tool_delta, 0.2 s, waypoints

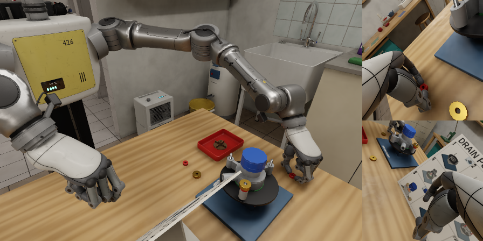R -162 344 270, 0 100 -1, 97 0 -26, 23, tips 15 24 122, 17 78 124, 7 47 80, -11 44 71. L 335 474 448, 0 100 0, -37 0 93, 4, tips 17 -36 122, 18 -67 123, 7 -47 77, -11 -43 68. Base. Camera 477, 0 53 85, 100 0 0

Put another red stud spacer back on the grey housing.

R500501500500500500499t500500500i500500500m500500500r500500499 L500500466500500500498t500499499i501502500m500500500r500500500 B500500500
